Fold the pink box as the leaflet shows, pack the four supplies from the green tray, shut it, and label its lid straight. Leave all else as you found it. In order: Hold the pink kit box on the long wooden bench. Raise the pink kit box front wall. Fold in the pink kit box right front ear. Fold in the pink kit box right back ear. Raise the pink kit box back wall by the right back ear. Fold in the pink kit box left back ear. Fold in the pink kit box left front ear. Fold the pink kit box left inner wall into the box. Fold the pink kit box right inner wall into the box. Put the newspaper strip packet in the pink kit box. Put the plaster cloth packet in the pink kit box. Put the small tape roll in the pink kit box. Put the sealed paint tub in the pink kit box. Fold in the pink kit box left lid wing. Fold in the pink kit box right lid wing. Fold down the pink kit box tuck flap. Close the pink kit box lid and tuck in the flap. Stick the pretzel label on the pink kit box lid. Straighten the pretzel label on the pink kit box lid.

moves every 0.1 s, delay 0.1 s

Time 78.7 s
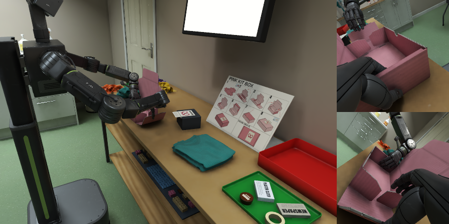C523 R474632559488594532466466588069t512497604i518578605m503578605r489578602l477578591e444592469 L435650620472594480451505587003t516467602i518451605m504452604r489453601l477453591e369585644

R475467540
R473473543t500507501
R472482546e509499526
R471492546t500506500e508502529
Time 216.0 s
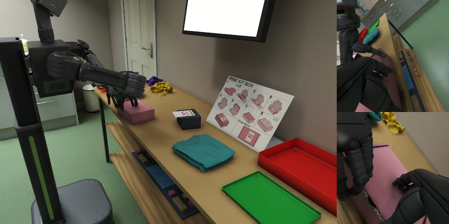C523 R438635580500600499561501579081t513493604i518586605m502590604r489587602l477586587e464575499 L412637594508600495433509574081t513512603i517411604m503409604r489411602l476411585e349560660

R504506503496501503500m503487504 L506505510501501505500
R505506505m502487504 L508505511r500523503
R507506507497502503500 L510505513502502504500r499522503e514491497
R509507508497503503500 L512506515r498521503e511497497
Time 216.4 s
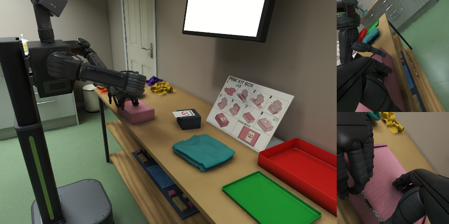C523 R440634582500600498562502579080t513493604i518586605m504584606r489587602l477586587e464575500 L414637595506600494434508575081t513512603i517411604m503409604r493412602l476411585e351558660

R511508508 L513506516502502503500r497518503e510499497
R512508508497503503500m501497502 L513507516r496516502e507502498
R509508506m500501501 L512506513501501503500m498500500r496508501
Rm499505501 Lr497505501
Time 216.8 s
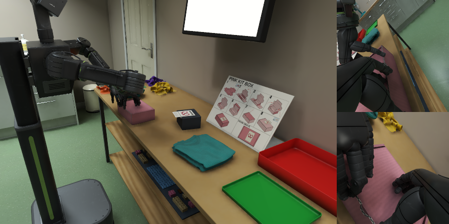C523 R442634584499600498564502577075t513493604i518586605m505575606r489587602l477586587e464574502 L417637599506600495437508577081t513512603i518411604m508409604r492420604l476411585e352556659

R504508502m499508501 Lm495500501r496503501
Rm499511501 Lr496500501
Rm499513501 Lm493500501r495498500
Rm499514500 Lr496496500
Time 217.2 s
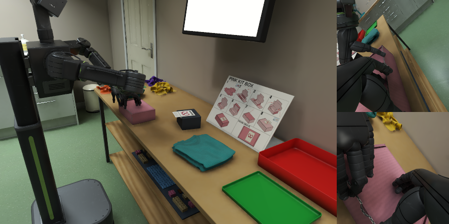C523 R443634585498600497564503576076t513493604i518586605m504577606r489587602l477586587e464574502 L418637600506600495438508578081t513512603i518410604m507408605r490420604l476411585e352557659

Rm499515500 Lm493501500r496494500
Rm499515500 Lm493502500r498494499
Rm499516499 Lr498492499
Rm500516499 Lm493503500r499492498
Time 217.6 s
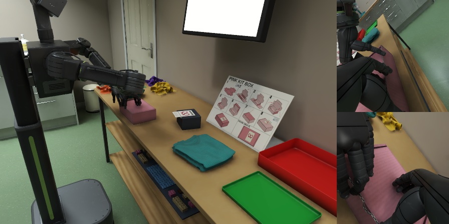C523 R443634585498600497565503576078t513493604i518586605m503581605r489587602l477586587e464574502 L418637600506600495437508578081t513512603i517410604m505407604r487415603l476411585e353557659

Rm500515499 Lm494503500r499494499
Lr500497499
L501502501501499502500r501499500
R501505500t500506501i500494501m501501501r500497500l500497502 L501499501t500495501i500504501m501504501r503506501l501504502
